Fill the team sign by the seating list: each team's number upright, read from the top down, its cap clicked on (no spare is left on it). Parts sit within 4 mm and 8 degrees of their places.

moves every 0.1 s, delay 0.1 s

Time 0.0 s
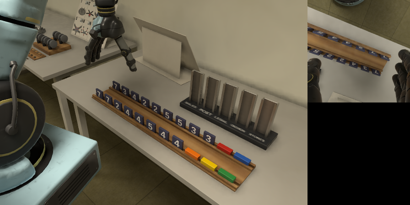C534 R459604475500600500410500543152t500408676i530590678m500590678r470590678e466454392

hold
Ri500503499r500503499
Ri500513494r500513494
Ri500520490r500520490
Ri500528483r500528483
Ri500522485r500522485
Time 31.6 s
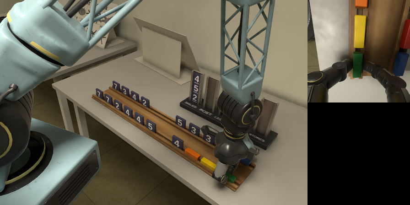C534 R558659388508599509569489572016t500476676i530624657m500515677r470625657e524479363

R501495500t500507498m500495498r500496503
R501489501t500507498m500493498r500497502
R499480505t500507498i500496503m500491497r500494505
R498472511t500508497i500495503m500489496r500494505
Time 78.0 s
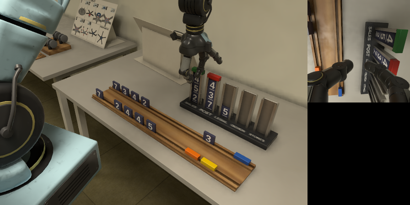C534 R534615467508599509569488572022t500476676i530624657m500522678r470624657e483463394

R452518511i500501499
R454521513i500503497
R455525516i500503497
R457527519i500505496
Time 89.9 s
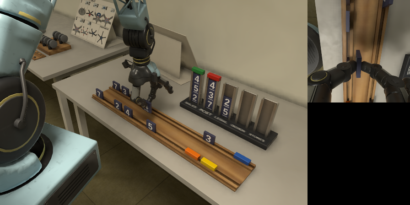C534 R494637460507599509569489572002t500486674i530608669m500511676r470608669e465465408

R547472502i500492504r500492504
R548475502i500495502r500493504
R550476502i500496502
R550478502i500496502r500496502
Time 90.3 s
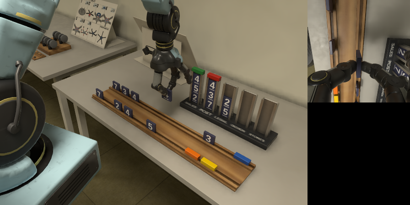C534 R514625461507599509569489572002t500486674i530599675m500511676r470598674e474461398

R550480502
R551482502
R552483503
R552484503
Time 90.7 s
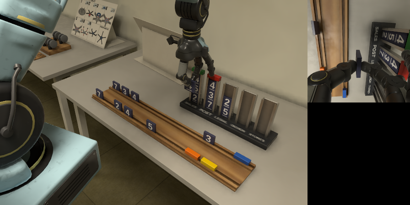C534 R536616462507599508569489572002t500486674i530595676m500511676r470594676e483462393

R552486504501500499500
R552489505
R548492505
R541495505
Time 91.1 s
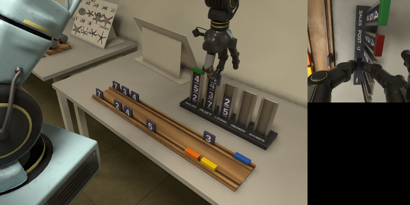C534 R559609464507599509569489572002t500486674i530595676m500511676r470594676e493467392

R531497504
R521498503
R510500502
hold
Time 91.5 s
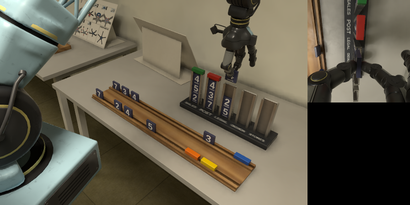C534 R573608465507599509569489572002t500486674i530595676m500511676r470594676e500473393

hold
hold
hold
hold
R500506500499500501500
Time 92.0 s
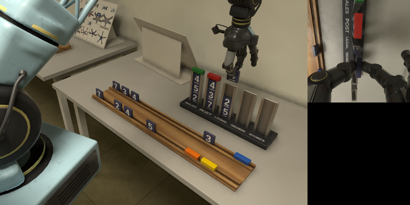C534 R574608466508599509569488572002t500486674i530595676m500511676r470594676e501473393

R500514500498500502500
R500517500
R500516501t500516493m500476488
R500515500t500505498m500491497
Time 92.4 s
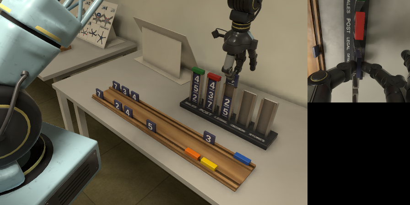C534 R574613466506600507569491572002t500486674i530595676m500511676r470594676e503476395

R500516500t500499500m500500501
R500511500m500501500
hold
Rt500500499m500500499
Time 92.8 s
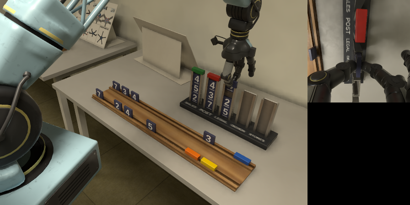C534 R574619466506600507569491572006t500484675i530595676m500513677r470594676e504479396

Rt500497499m500502499
Rt500495499m500504499
hold
R501499499t500497501i500511494m500504501r500511494
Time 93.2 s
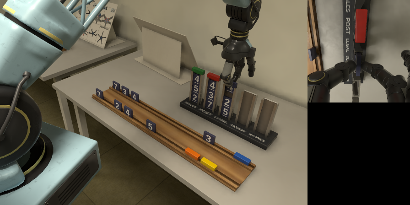C534 R574619466506600507569491572010t500482674i530595676m500515676r470594676e504479396

Rt500497502i500517491m500503502r500520489
Ri500517490m500503502r500520489
Rt500498501i500516489r500515490
Ri500512491r500512491
